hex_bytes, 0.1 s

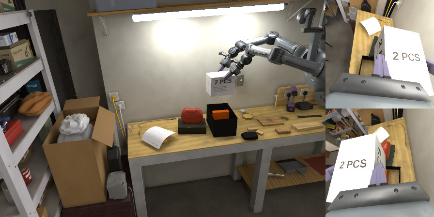R 443 616 1934, -63 71 -30, -27 16 95, 0. L 462 616 1771, -69 71 11, 1 -15 99, 0. Base. Camera 1124, -3 43 90, 100 6 0

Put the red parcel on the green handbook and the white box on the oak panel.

800800800800800800FFC800800800800800800FF667A7727FE
